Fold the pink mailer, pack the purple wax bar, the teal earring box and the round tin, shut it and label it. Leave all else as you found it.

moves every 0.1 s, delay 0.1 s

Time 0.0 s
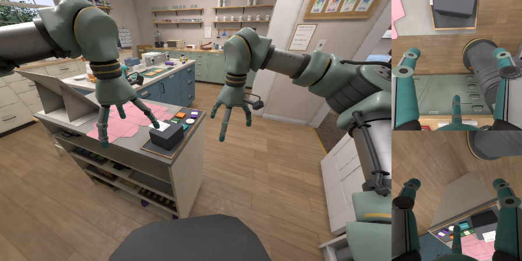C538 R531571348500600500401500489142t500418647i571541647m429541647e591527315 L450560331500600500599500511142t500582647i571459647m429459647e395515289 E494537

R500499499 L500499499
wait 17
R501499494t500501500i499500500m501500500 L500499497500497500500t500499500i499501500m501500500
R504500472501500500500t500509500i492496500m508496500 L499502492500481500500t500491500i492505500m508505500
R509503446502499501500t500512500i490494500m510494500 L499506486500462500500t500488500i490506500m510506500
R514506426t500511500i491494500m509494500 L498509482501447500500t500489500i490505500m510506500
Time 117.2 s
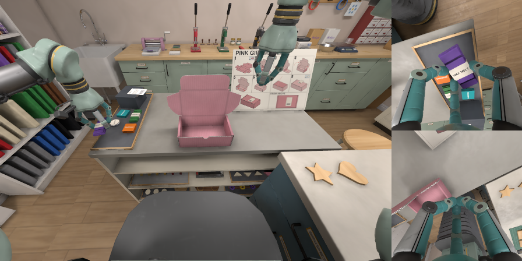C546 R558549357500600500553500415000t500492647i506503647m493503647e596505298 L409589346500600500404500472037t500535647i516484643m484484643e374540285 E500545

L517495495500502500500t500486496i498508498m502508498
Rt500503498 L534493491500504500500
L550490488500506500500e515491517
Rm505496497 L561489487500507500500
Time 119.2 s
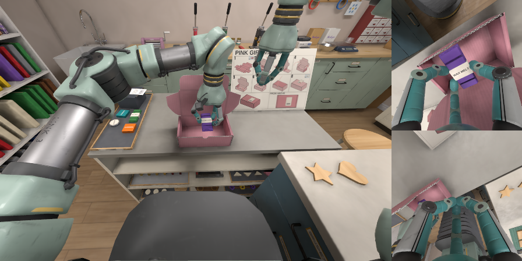C546 R558549356500600500553500415000t500491646i506503647m493503647e595504298 L517584346500600499400500498037t500535647i516484643m484484643e449532321 E500545

L523535513
L511543509
L503543504
L500539501
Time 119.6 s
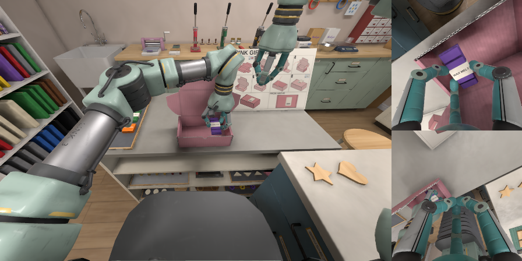C546 R558549356500600500553500415000t500491646i506503647m493503647e595504298 L524595350500600500400500498037t500535647i516484643m484484643e460539322 E500545

L499529499
Rt500504498 L499520498
L499511498
L499505499t500486496i497505498m503505498
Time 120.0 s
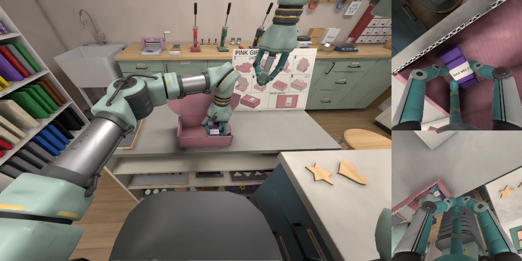C546 R558549356500600500553500415000t500491646i506503647m493503647e595504298 L525605350500600500400500498037t500535647i516484643m484484643e460546323 E500545

Rt500504499 L499502499t500490497i502503500m498503500
Lt500499499i510498502m489498502
Lt500504500i516495503m482497503
Lt500505500i517494503m482497503
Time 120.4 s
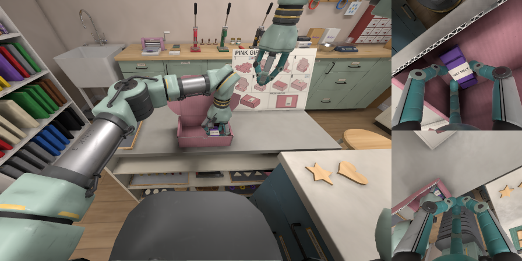C546 R558549356500600500553500415000t500492647i507503647m494503647e595504298 L525606350500600500400500498043t500535646i520482644m480482644e459548323 E500545

Rt500504498 Lt500505500i515497502m485497502
Lt500503500i507500501m494498501
Lt500501500i505501500m499500500
hold
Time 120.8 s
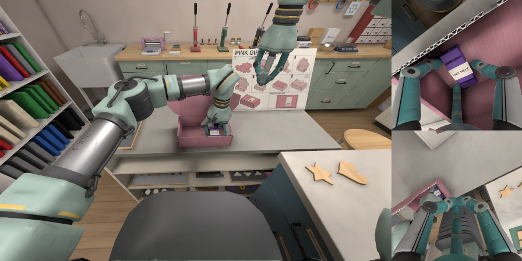C546 R558549356500600500553500415000t500492647i507503647m494503647e595504298 L525606350500600500400500498066t500540647i536480647m464480647e459547323 E500545

hold
Li499500500m501500500
hold
Li498500500m501500500
Lm501500500
hold
Rm504497497 Li498501500m502500500
hold
hold
L498499499m501501500
L497499499
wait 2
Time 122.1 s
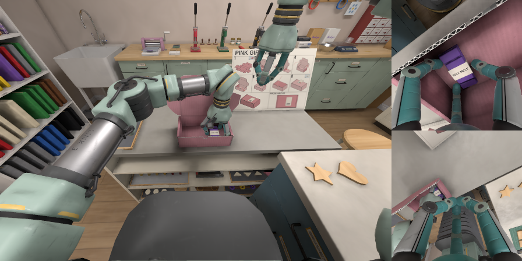C546 R558549356500600500553500415000t500492647i506503647m493503647e595504298 L524606350500600500400500498063t500540647i534480646m466480647e459548323 E500545

hold
Lm499500500
Rt500503498 Li500500501
hold
L498495499i501500500
L498487499i501500500
L499475498
L500462496
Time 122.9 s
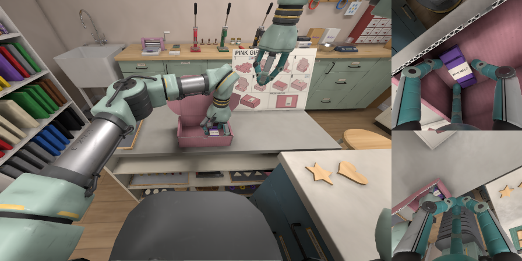C546 R558549356500600500553500415000t500492646i506503647m493503647e595504298 L524605350500600500400500498064t500540647i534480647m466480647e459547323 E500545

L500456495
L499455494
L490462491t500502500i502499500m497499500
L473473485
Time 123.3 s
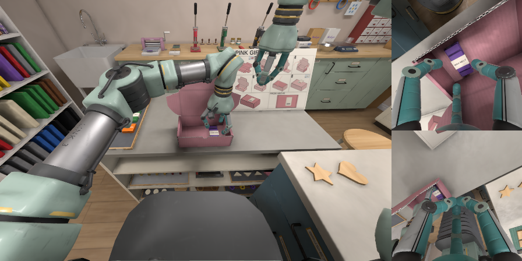C546 R558549356500600500553500415000t500492646i506503647m493503647e595504298 L524593349500600500400500498064t500540647i534480647m466480647e459538322 E500545

L455483481m498499500
L441488479
L433490480e432500497
L429490482e430501493
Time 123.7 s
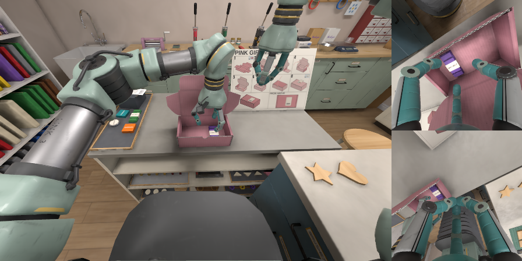C546 R558549356500600500553500415000t500492646i506503647m493503647e595504298 L513586345500600501400500498068t500542646i536479647m464479646e446534322 E500545

Rm505497497 L425491485499496500500
L423492489499489500500
L421494492499481500500
L420496495500475501500
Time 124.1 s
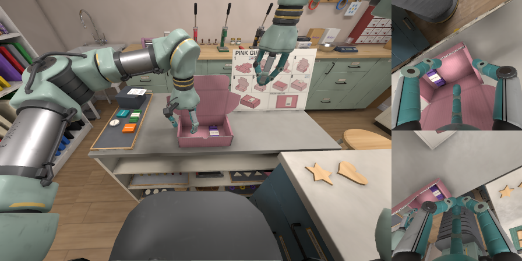C546 R558549356500600500553500415000t500492646i506503647m493503647e596505298 L490583340501600500400501494068t500542646i536479647m464479646e423534319 E500545

L420497501500471501500
L421499508500468501500
L422500517499467500500
L424501527499467500500
